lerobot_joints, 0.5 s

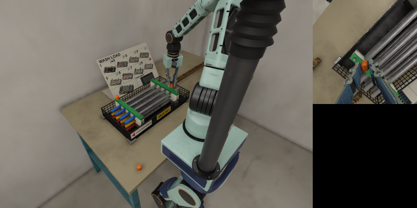R joints 72 29 47 119 -30 45 24, 382 -217 170, 1 0 -100, 49 87 0, 21. Torso joints 397. Base. Camera -178 450 752, 55 -52 -65, -70 -71 -1
{"j1.pos": 71.5, "j2.pos": 28.6, "j3.pos": 47.5, "j4.pos": 118.9, "j5.pos": -29.7, "j6.pos": 44.7, "j7.pos": 23.7, "grip.pos": 15, "t1.pos": 396.7, "forward.pos": 0.0, "left.pos": 0.0, "turn_left.pos": 0.0}

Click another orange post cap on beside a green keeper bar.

{"j1.pos": 75.4, "j2.pos": 28.6, "j3.pos": 46.6, "j4.pos": 120.6, "j5.pos": -30.7, "j6.pos": 43.1, "j7.pos": 20.3, "grip.pos": 0, "t1.pos": 397.2, "forward.pos": 0.0, "left.pos": 0.0, "turn_left.pos": 0.0}
